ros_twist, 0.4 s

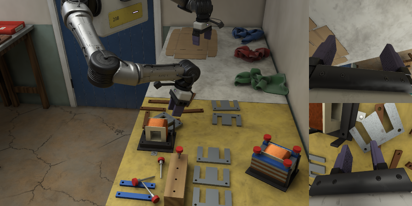R 487 -144 90, -15 -29 -95, -84 54 -3, 40. L 263 364 179, 0 0 -100, 0 -100 0, 94. Base. Camera 1146 -953 793, -58 61 -54, 74 67 -4

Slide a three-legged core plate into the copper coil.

right_twist: {linear: {x: -0.074, y: 0.015, z: -0.046}, angular: {x: -0.85, y: 0.39, z: 0.68}}
right_gripper: {position: 0.050}
left_twist: {linear: {x: 0.000, y: 0.000, z: 0.000}, angular: {x: 0.00, y: 0.00, z: 0.00}}
left_gripper: {position: 0.094}
cmd_vel: {linear: {x: 0.000, y: 0.000}, angular: {z: 0.000}}
